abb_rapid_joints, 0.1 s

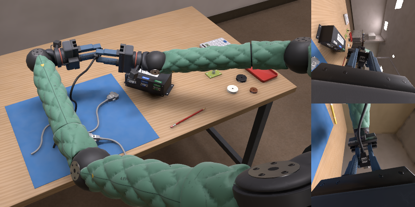R joints 72 6 -94 64 -126 -21 -84, 952 333 193, 38 92 11, -27 0 96, 33. L joints 50 26 -15 50 -61 96 -8, 974 333 202, -1 -100 -1, -26 -1 97, 31. Torso joints 720. Camera -109 539 948, 68 -28 -68, -36 -93 2
T_ROB_R: MoveAbsJ [72.2,6.0,-93.8,63.6,-125.6,-20.8,-83.7], vmax, fine, tool0;
T_ROB_R: g_MoveTo 33.3;
T_ROB_L: MoveAbsJ [50.0,25.8,-15.0,50.1,-61.5,96.2,-7.6], vmax, fine, tool0;
T_ROB_L: g_MoveTo 30.6;
Set_torso [720.3];

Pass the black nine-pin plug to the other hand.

T_ROB_R: MoveAbsJ [72.2,6.0,-93.8,63.5,-125.7,-21.3,-83.6], vmax, fine, tool0;
T_ROB_R: g_MoveTo 48.3;
T_ROB_L: MoveAbsJ [50.0,25.8,-15.0,49.9,-61.5,96.2,-7.7], vmax, fine, tool0;
T_ROB_L: g_MoveTo 20.7;
